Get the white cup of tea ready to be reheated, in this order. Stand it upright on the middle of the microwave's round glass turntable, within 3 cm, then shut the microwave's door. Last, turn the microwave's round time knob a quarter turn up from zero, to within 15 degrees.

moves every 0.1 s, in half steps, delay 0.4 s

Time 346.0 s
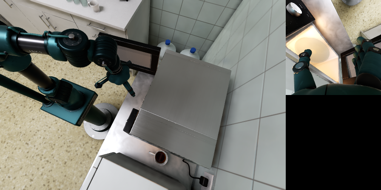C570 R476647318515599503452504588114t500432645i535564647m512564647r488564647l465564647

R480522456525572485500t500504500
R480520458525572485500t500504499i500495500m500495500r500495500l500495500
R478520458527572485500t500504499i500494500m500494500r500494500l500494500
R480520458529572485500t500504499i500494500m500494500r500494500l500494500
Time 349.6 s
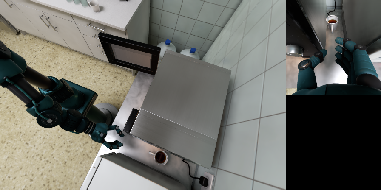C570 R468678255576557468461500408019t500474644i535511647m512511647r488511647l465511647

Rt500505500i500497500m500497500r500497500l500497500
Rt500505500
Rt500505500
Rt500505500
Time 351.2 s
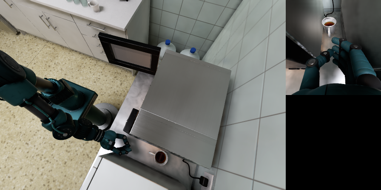C570 R479689245579551466461500408000t500493644i535502646m512504646r488504646l465502646

R544536478497500492500t500499500i500506503m500498500r500498500l500506503
R540530478497500494500t500496501i500506503m500500501r500500501l500507503
R534524480498500496500
R526516483m500499499r500499499
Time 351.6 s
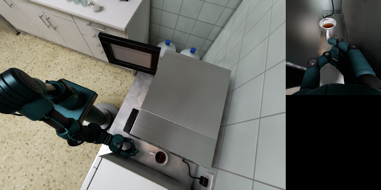C570 R489698241582545465461500408000t500497642i535496643m512504646r488504646l465496643

R515508488m500499499r500499499
hold
Rm500499500r500499500
R500500500t500501500i500501500
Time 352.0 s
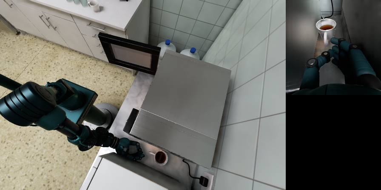C570 R496703237583543465461500408000t500493643i535502646m512504647r488504647l465503646

hold
Rt500484501i500497496m500500497r500500497l500500497
Rt500480502i500494495
Rt500479502i500494495m500500497r500500497
Rt500478502i500494495m500500498r500500498l500502498
Rt500478500i500495495m500501498r500501498l500503499
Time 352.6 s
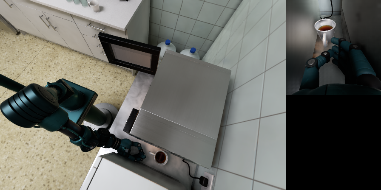C570 R497704236583543465461500408000t500493643i535502646m512503647r488503647l465503646

Rt500481500i500495495m500502499r500502499l500504500
Rt500486499i500496495m500504500r500504500l500506502
Rt500489499i500497495m500506503r500505503l500508505
Rt500483497i500497495m500508505r500508505
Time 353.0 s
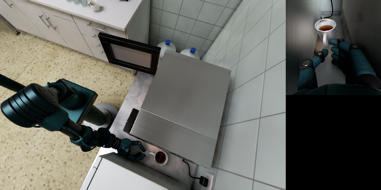C570 R497704236583543465461500408011t500472645i535495639m512501642r488501642l465501641

hold
hold
Rt500492498i500498495m500501499r500501499l500500498
Rt500488498
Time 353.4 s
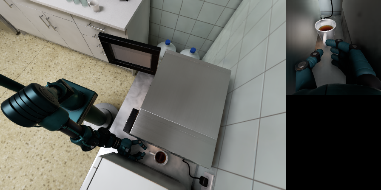C570 R497704236583543464460500408021t500462645i535490633m512501641r488501642l465503643

Rt500491498i500499498m500503500r500503500l500503500
R504500498t500493499i500499499m500503501r500503501l500504502
R513502493t500493499
R523504488t500492499
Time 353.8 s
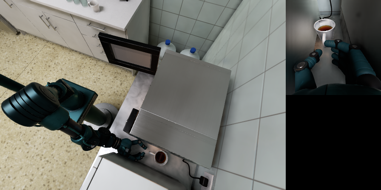C570 R497704236583543463460500409022t500460645i535488628m512500643r488501643l465501642

R533504485500496498500l500503501
R534504482t500492500
R536504482
R534504482
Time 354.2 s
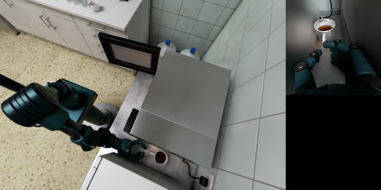C570 R498704235583543464460500408022t500459645i535487626m512499642r488499642l465500642

R531502485
R523502488
hold
hold
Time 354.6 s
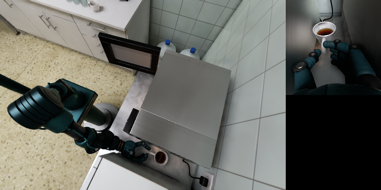C570 R504704233584542465461501408024t500456645i535487626m512499641r488499642l465500642

hold
Rt500504499
Rt500503499
hold
Rm500502501r500502501l500502501
Rt500499500l500501500
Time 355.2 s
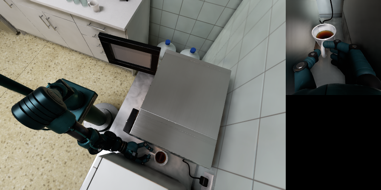C570 R506705232584542465461501408025t500456645i535487626m512499641r488499642l465500642

Rt500498500m500501500r500501500
hold
hold
hold
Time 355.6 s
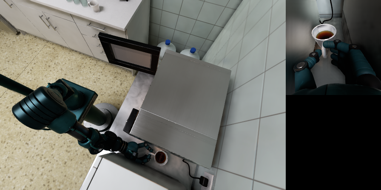C570 R506705232584542465461500408021t500460645i535487626m512499642r488500642l465500642

Rt500508500
hold
Rt500507500
hold
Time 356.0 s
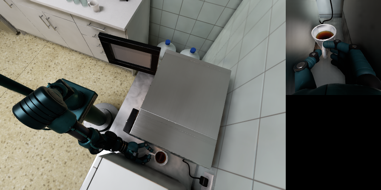C570 R506705232584542465461500408021t500459645i535487626m512499641r488499641l465499642

hold
hold
hold
hold
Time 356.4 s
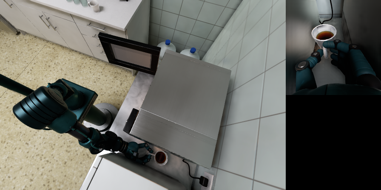C570 R507705232584542464461500408016t500465645i535487626m512499641r488499642l465500642

hold
Rt500505501
Rt500504501
hold
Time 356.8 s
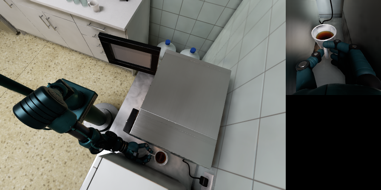C570 R507705232583542464461500408015t500466645i535487626m512499641r488499642l465500642

Rt500505501
Rt500505500
Rt500506500
Rt500506500
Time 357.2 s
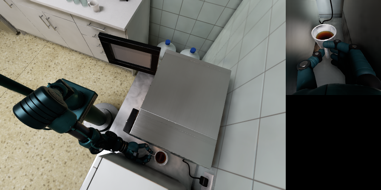C570 R507705232583542464461500408012t500469646i535487626m512499641r488499642l465500642

hold
hold
Rt500507500
hold
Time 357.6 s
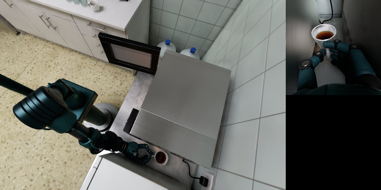C570 R507705232583542464461500408008t500473646i535487626m512499641r488500642l465500642

hold
hold
R490500501t500505499r500499499
R479500506
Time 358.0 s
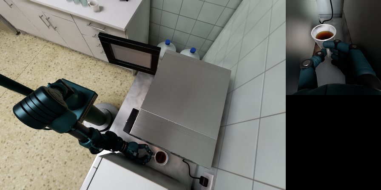C570 R507705232584542465461500408007t500475647i535487626m512500642r488501642l465500642

R465500514
R456500519500500502500
R448500521502500504500
R444498524505500506500
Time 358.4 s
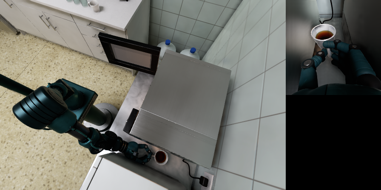C570 R505705233584542465461500408006t500476647i535487626m512500642r488501643l465501642

R442498524505500512500
R440498524506498516500
R440498524508498517500
R442498524510500519500
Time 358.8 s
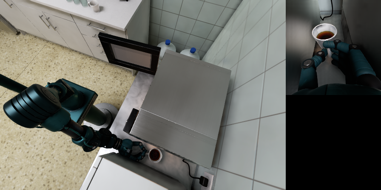C570 R496705237582544465461500408007t500476647i535487626m512501642r488502643l465501642

R442498524510500521500
R442498524510500521500
R442498524508500521500
R442496524508500519500
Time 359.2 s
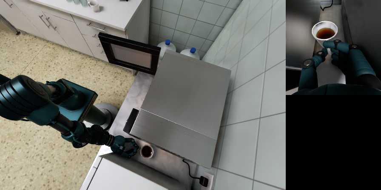C570 R484704242577555467461500408006t500477647i535487626m512501642r488501642l465501642

R442498524508500515500
R440498524505498512500
R442500520503490508500
R441500514502484504500t500503500m500501500
